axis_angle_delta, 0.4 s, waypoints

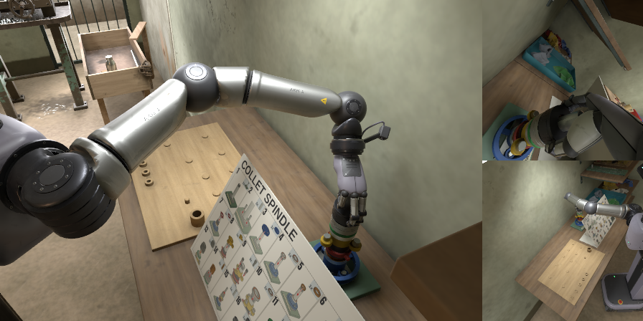R 424 -490 214, 0 0 -100, -85 -52 0, 51, tips 6 9 104, 22 71 105, 6 74 105, -9 34 52. Base. Camera -101 -566 730, 66 42 -62, 53 -85 -1

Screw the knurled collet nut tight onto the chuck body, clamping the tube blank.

position: -0.2 0.2 0.0; rotation: 0.00 0.01 -1.00 19.7; gripper: 3.5; thumb: 1.4 2.2 -0.3; index: -0.3 -1.2 -0.1; middle: -0.1 -1.3 -0.2; ring: 0.0 0.1 -0.3
base: 0.0 0.0 0.0
